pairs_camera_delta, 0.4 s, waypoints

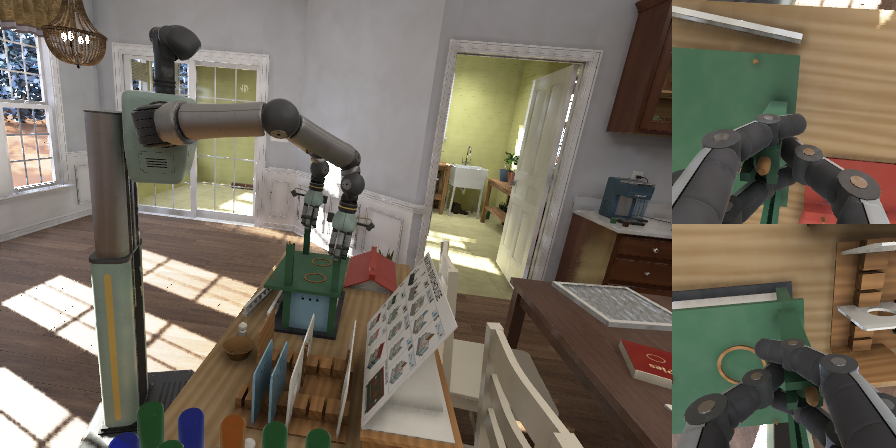R 6 99 1208, -20 96 22, -10 20 -97, 18, tips 0 -7 144, 23 -11 140, 0 29 147, -23 -7 141. L -110 3 1521, -20 96 21, 12 -19 97, 17, tips 0 5 144, 23 7 141, 0 -30 147, -23 6 141. Base. Camera 709, 9 -96 -27

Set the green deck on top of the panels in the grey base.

R: position x=+0 y=-2 z=-1 rotation rx=+0.1 ry=+0.0 rz=+0.0 grip=+3 thumb thumb_x=+0 thumb_y=-2 thumb_z=+0 index index_x=+0 index_y=+1 index_z=+0 middle middle_x=+0 middle_y=+1 middle_z=+0 ring ring_x=+0 ring_y=+1 ring_z=+0 | L: position x=+0 y=-2 z=+0 rotation rx=+0.2 ry=-0.5 rz=-0.3 grip=+2 thumb thumb_x=+0 thumb_y=+2 thumb_z=+0 index index_x=+0 index_y=-2 index_z=+0 middle middle_x=+0 middle_y=-1 middle_z=+0 ring ring_x=+0 ring_y=-2 ring_z=+0 | base forward=+0 left=+0 turn_left=+0.0
